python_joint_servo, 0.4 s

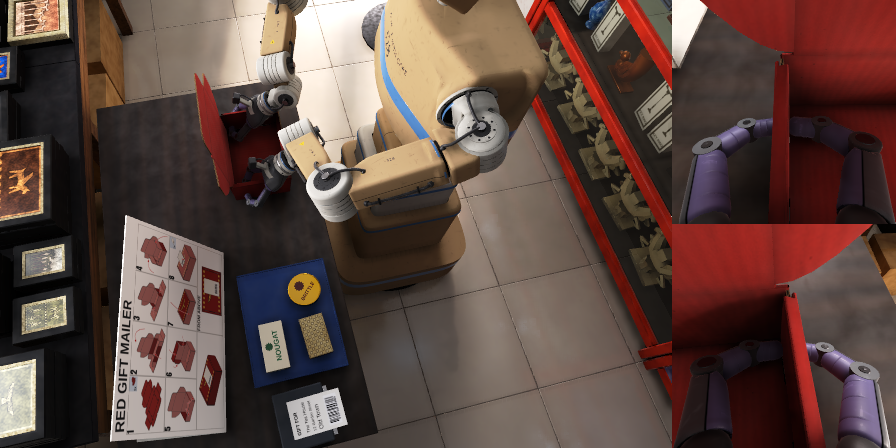R joints 69 9 -97 84 -66 -69 -105, 504 -129 12, 71 -14 -69, -18 -98 2, 5, tips 0 -8 129, 0 13 130. L joints 76 5 -107 87 -62 -62 -104, 496 89 20, 72 3 -70, 3 -100 -2, 5, tips 0 11 129, 0 -10 130. Torso joints 405. Base. Camera 441 700 1191, -13 -38 -92, -97 23 4
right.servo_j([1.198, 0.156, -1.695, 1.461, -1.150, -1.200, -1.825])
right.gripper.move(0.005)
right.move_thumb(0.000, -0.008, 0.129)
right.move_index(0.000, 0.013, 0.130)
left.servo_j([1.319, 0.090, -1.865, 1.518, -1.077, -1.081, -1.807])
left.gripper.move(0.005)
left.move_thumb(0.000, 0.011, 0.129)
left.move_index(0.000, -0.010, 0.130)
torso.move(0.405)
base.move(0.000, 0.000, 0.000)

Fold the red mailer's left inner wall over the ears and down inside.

right.servo_j([1.201, 0.160, -1.701, 1.471, -1.141, -1.202, -1.824])
right.gripper.move(0.000)
right.move_thumb(0.000, 0.002, 0.121)
right.move_index(0.000, -0.007, 0.117)
left.servo_j([1.303, 0.077, -1.935, 1.505, -0.985, -1.133, -1.826])
left.gripper.move(0.000)
left.move_thumb(0.000, 0.010, 0.128)
left.move_index(0.000, -0.007, 0.129)
torso.move(0.404)
